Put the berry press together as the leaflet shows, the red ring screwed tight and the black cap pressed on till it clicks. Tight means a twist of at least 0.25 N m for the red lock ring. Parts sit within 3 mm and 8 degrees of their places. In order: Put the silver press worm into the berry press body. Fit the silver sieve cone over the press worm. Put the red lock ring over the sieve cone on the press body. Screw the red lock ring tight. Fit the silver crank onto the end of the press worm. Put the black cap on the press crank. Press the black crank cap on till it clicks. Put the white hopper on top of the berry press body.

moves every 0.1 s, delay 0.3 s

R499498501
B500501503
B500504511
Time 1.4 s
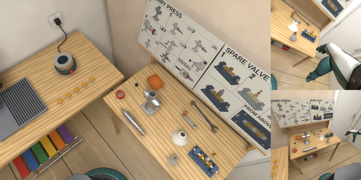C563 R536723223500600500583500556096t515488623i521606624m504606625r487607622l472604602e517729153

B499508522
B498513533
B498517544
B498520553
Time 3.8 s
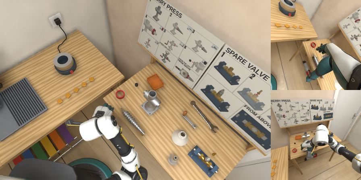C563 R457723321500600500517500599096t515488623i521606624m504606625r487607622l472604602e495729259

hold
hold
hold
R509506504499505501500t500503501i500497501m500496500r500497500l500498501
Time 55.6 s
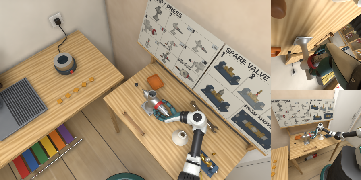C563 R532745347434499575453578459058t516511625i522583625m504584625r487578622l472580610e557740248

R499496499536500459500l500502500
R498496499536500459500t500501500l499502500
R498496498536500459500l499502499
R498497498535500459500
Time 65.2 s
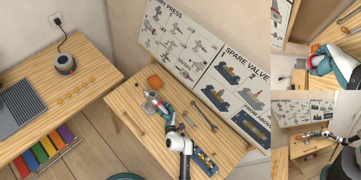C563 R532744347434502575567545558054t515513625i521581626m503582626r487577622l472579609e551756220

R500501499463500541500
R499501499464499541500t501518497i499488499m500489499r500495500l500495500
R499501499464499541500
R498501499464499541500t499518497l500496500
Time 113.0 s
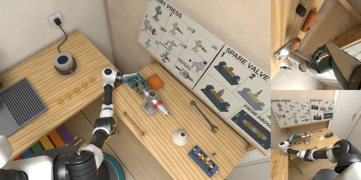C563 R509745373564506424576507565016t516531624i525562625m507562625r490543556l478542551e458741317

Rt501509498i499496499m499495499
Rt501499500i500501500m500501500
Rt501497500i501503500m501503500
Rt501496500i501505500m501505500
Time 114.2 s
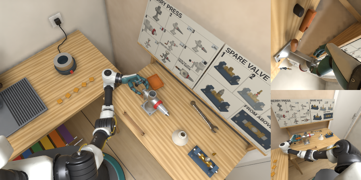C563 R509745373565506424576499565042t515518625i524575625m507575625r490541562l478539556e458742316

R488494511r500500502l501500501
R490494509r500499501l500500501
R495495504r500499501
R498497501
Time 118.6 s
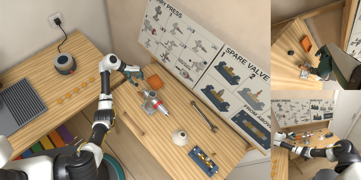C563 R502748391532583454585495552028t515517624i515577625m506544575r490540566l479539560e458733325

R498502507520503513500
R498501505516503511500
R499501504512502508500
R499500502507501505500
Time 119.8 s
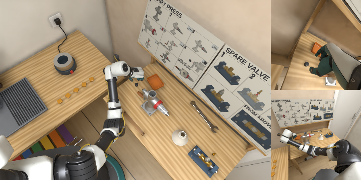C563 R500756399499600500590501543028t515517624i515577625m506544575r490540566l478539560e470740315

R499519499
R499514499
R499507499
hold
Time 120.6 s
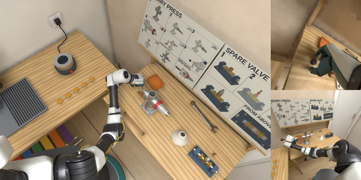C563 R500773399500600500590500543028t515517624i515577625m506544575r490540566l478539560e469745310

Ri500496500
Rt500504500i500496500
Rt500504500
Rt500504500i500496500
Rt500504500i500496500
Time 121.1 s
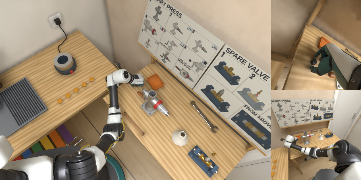C563 R500773399500600500590500543022t515522624i515573625m506543574r490540566l478539560e469745310

Rt500504500
Rt500504500i500496500
Rt500504500i500496500
Rt500504500i500496500
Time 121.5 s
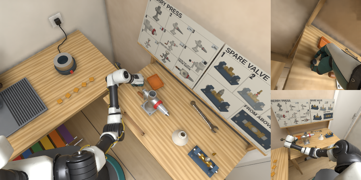C563 R500773399500600500590500543014t515527624i515569625m506543574r490540566l478539560e469745310

Rt499504500i500496500
Rt500502500i500499500
Rt500507498i501494498m500500498r500500499l501500499
Rt501512496i502488496m500500497r500500497l501500497
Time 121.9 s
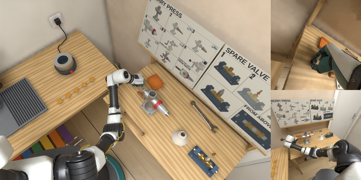C563 R500773399500600500590500543009t516531625i515565625m506543574r490540566l478539560e469745310

Rt501513495i502487496m500500497
R499491499499499499500t501514495i501487496m500500497r500500497l501500497
R500479498497498499500t501513496m500500497r500500497l501501497
R500471496491496497500i502487496m500500497r500500497
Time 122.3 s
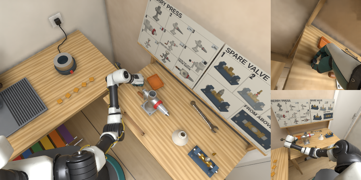C563 R500773399500600500590500543007t515532624i516564625m506544572r490540564l479539558e469745310

R500472494484493494500m500500497r500500497l500500498
R499477492478491493500m500500497r500501497l500500498
R500479492475490492500
R500480491475490492500m500500497r500501498l500501498
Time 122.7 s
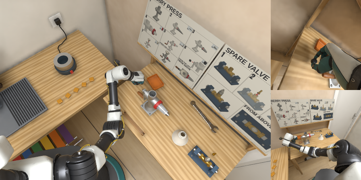C563 R501765397504600491588501547006t515532624i515564625m506544568r490540561l479540554e469742313

R500481490476490492500
R501482489476491491500
R501484489476491491500t502513496m500501498r499501499l500501499
R500486489476490492500
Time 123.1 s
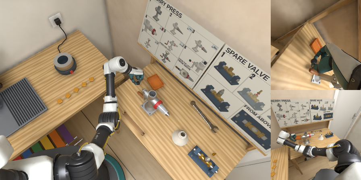C563 R501757393517590459581510557006t515532624i516564625m506544565r490541558l479540552e464735322

R501488489476490492500
R501490489476490492500r500501499
R500492489476490492500
R499494490476490492500
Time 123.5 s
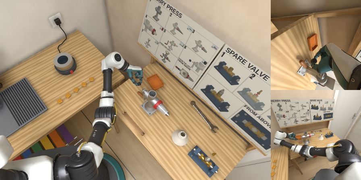C563 R503750388534568435575522563007t516532624i516564625m506545563r490542557l478541551e459730327

R498495490476490491500
R497497491476491492500
R497498491477491493500
R498498492479492493500
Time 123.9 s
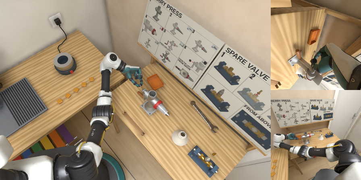C563 R504747384551538423569536563007t516532624i516564625m506545563r490542556l478541551e456728329

R498498494483493494500
R498498496489495496500
R499498497
R500498498499500500500
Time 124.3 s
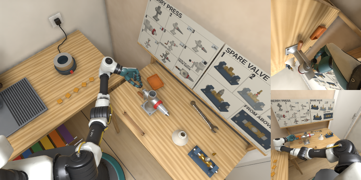C563 R503745381563507422566548558007t516532624i516564625m506545563r490542556l478541551e453730328

hold
R499498499500500500500
R499498498
R501498494
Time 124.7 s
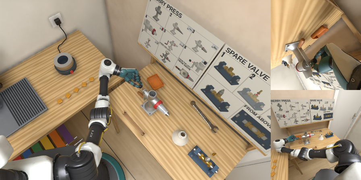C563 R503745381565500424565551556007t516532624i516564625m506545563r490542556l478541551e452731327

R503498490
R504498489
R503498492
R503498494
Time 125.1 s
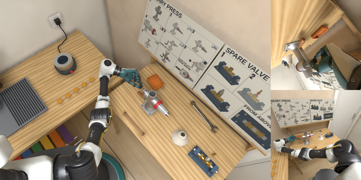C563 R504745379565500424565551557007t516532624i516564625m506545563r490542556l478541551e453732326

R503498494
hold
R500498498
hold
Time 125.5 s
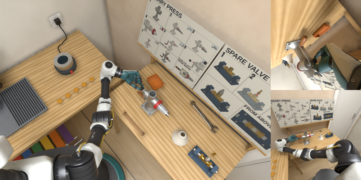C563 R506745377565500424565551557007t516532624i516564625m506545563r490542556l478541551e455735324

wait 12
Rt501508498i501491498
Rt500502500i500498500
Rt500498500i500501500
Rt500497500i500503500
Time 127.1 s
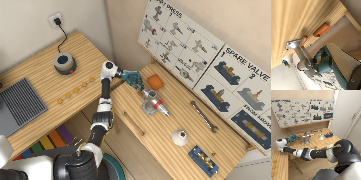C563 R506745376565500424565551556007t516532624i516564625m506545563r490542556l478541551e455735323

Rt500492500i500507500m500500501r500500501l500500501
Rt500489500i500510500m500499505r500500503l500499503
Rt500492500i500506500m500499506r500499503
Rm500500506r500498507l501498505
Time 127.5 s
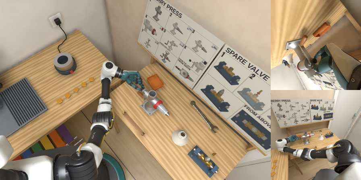C563 R506745376565500424565551556010t516530624i515566625m506545563r490542556l478541551e455736323

Rm500500506l500500504
Rm500500505r500500504l500500503
R497497502r500500502l500500502
R489495511500499501500m500500502r500500502
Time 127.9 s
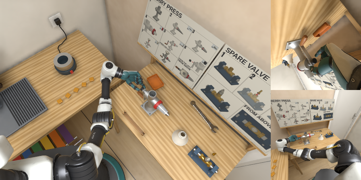C563 R506745376565500424565551556024t515520624i515574625m506544569r490541560l478540554e455736323

R483492520501498504500t500491500i500508500
R488490519504494512500t500479500i500520500l501500501
R498489515506491519500t500475500i500522500
R504488511507489522500i500517500
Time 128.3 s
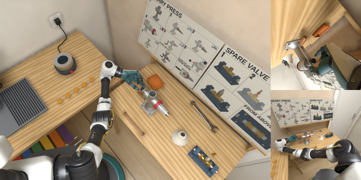C563 R505744378566501424565551557024t515520624i515574625m506544574r490540565l478540558e454734325

R505488510506489523500l500499501
R504488510506489523500
R504488511507489522500
R504488511507490522500
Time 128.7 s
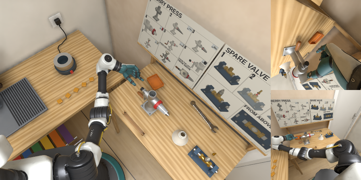C563 R503742386571521433545559566061t515495624i515598626m506544574r490540566l479540559e453730328

R505489509506491520500
R504491507505492516500
R502494504503494511500
R501495502502497506500
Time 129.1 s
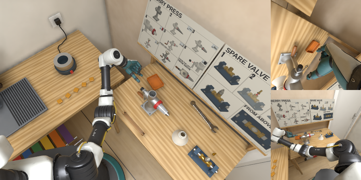C563 R505739391569549447514563577064t515493624i515600625m506544574r490540566l479539560e460728329

hold
hold
hold
R499495498
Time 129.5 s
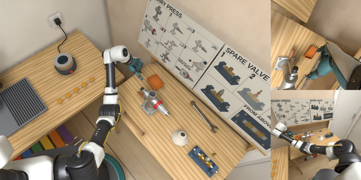C563 R506737394564563456496560580064t515493624i515600625m506544574r490540566l479539560e465725329

R499489498e501489500
R499480499e500479499
R499472499e500471499
R499470498e500471500
R499474498e500473500
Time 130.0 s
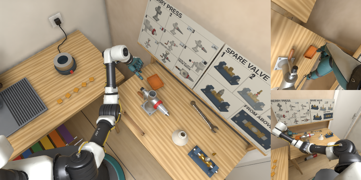C563 R506736394563563456496560580064t515493624i515600625m506544574r490540566l479539560e465724329

R499477499e500474499
R499477499e501474499
R499477499e501475499
R499477498e501476499
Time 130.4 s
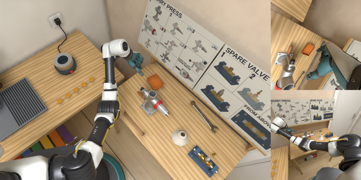C563 R506724394563563456497559580064t515493624i515600625m506544574r490540566l479539560e465713329

R499479498e501477499
R499483499e501479498
R499490499
hold
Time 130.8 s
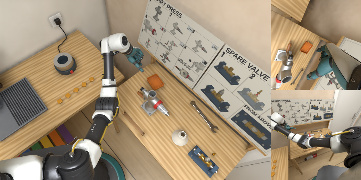C563 R506715394563563456497560580064t515493624i515600625m506544574r490540566l479539560e465702329

hold
hold
hold
hold
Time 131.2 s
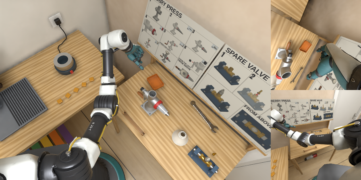C563 R506711394563563456497560580064t515493624i515600625m506544574r490540566l479539560e465697328

B498501500
B488503502
B474505504
B465507505
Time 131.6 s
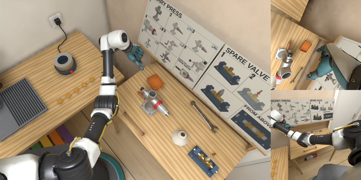C563 R506711394563563456497560580064t515493624i515600625m506544574r490540566l479539560e465697328

B466507505
B477505503
hold
hold
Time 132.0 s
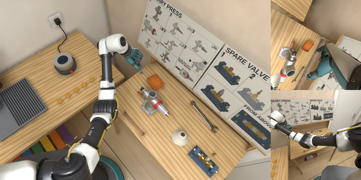C563 R504712387564563456496560580064t515493624i515600625m506544574r490540566l479539560e464698319

hold
hold
hold
hold
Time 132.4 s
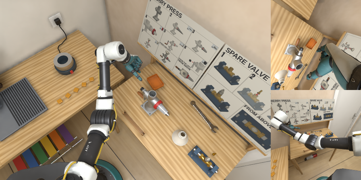C563 R503711379564564457495559580064t515493624i515600625m506544574r490540566l479539560e463697314

hold
hold
hold
hold
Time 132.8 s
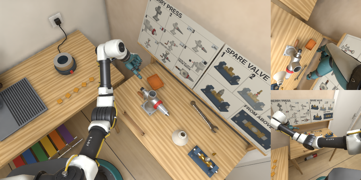C563 R503711381564563457495559580064t515493624i515600625m506544574r490540566l479539560e463698314

R504502496502497507500
R510505491504493515500
R515508487505491521500
R516510485506489524500
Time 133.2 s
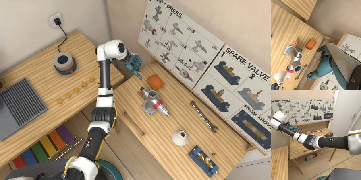C563 R503711381564563456495560580064t515493624i515600625m506544574r490540566l479539560e463697314

R515513484506488524500
R512515484507488524500
R510515484507489524500
R509513483506489524500
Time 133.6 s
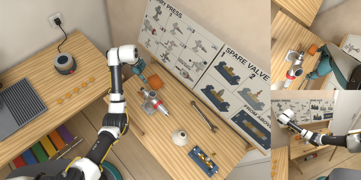C563 R508716377550581468471550582064t515493624i515600625m506544574r490540566l479539560e479700306

R508510485505491521500
R506507488504493517500
R502503493503496510500
R500500497
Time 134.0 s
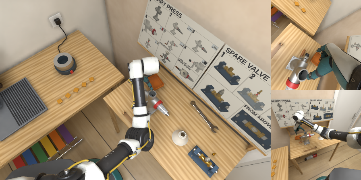C563 R512724372525595482445529578064t515493624i515600625m506544574r490540566l479539560e504697289

hold
hold
hold
R500511498
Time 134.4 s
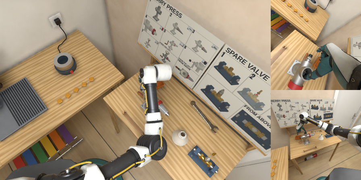C563 R513726369511599487436517575064t515493624i515600625m506544574r490540566l479539560e513692282

R500524498
R500530497
R500524498
R499516498500500500500
